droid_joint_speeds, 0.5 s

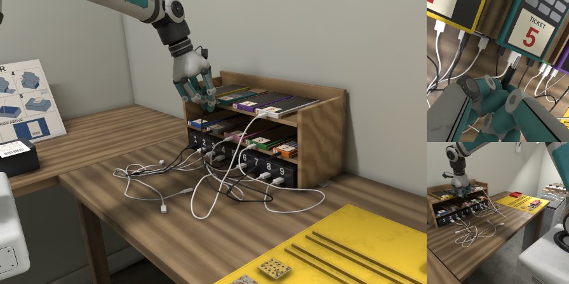R joints -19 23 89 -17 58 136, 659 145 173, 26 -17 -95, -34 -94 7, 6, tips 0 -6 145, -21 7 91, 8 10 148, 15 3 115, 9 -7 117. Torso joints 549. Base. Camera 165 -793 459, 45 83 -34, 86 -50 -7

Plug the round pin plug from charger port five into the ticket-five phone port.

[0.00, 0.01, 0.00, 0.00, 0.00, 0.00, 1.00, 0.000, 0.000, 0.000, 0.000, 0.000, 0.000, 0.000, 0.000, 0.000, 0.000, 0.000, 0.000, 0.000, 0.000, 0.000, 0.000, 0.000, 0.000, 0.000]
